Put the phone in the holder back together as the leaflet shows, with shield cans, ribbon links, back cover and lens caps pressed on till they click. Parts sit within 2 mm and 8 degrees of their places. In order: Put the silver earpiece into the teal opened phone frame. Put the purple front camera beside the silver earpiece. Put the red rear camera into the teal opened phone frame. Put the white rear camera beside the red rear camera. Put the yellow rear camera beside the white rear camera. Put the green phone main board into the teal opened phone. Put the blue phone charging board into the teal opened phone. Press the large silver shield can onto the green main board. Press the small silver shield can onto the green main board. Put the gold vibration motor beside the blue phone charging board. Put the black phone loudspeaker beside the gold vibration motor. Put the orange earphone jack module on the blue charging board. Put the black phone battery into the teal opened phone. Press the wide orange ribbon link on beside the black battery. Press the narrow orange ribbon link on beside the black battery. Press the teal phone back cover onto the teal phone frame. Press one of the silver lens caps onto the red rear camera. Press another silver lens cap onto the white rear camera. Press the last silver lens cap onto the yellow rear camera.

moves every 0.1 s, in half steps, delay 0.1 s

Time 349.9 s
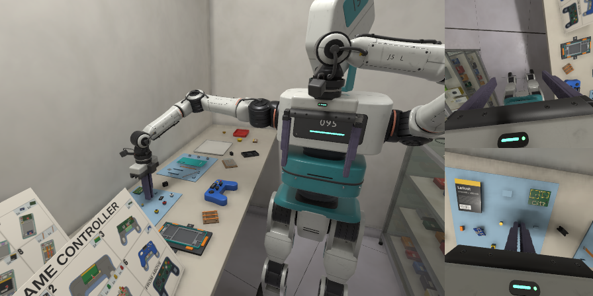C522 R420648469500600500534500594007e471553517 L553567377500600500409500542128e626513362

hold
R500488500
R501472498
R505450489
R514436476
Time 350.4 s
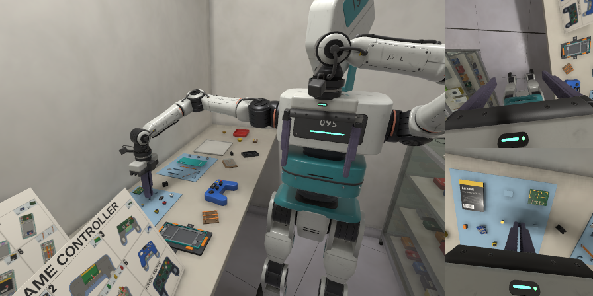C522 R420643469500600500534500594007e472553518 L553567377500600500409500542128e626513362

R532450449
R547472425
R553488412
R555496409
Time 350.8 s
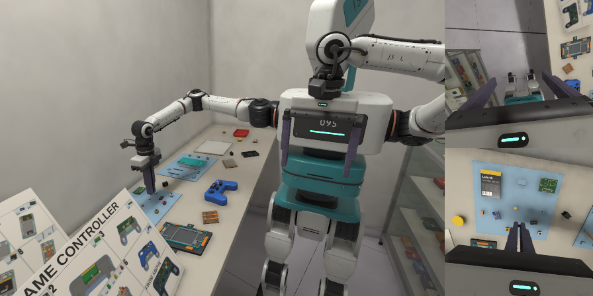C522 R428634456500600500534500594007e472552517 L553567377500600500409500542128e626513362

R556500407
R556502410
R553506412
R549512420
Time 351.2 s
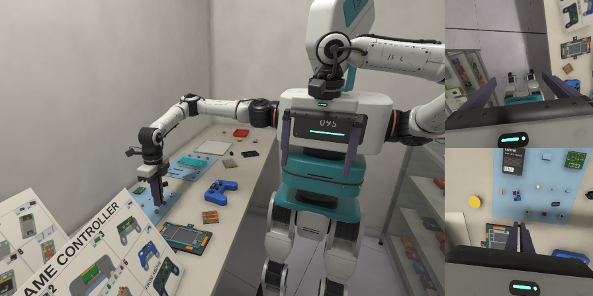C522 R440634436500600500534500594007e466556507 L553567377500600500409500542128e626513363

R538526438498498499500
R524538461
R512534481
R504522493
